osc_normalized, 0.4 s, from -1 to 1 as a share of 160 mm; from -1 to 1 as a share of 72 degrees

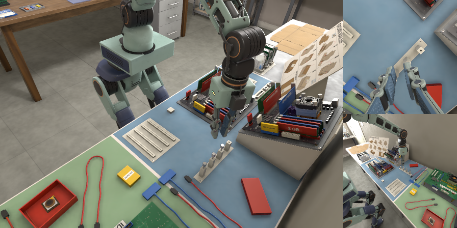R 575 -153 126, 0 1 -100, 53 85 1, 18. Base. Camera 771 -612 630, -47 55 -69, 73 68 5

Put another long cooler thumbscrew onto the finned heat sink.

[0.109, -0.230, -0.144, -0.004, -0.003, 0.384, 0.74, 0.000, 0.000, 0.000]
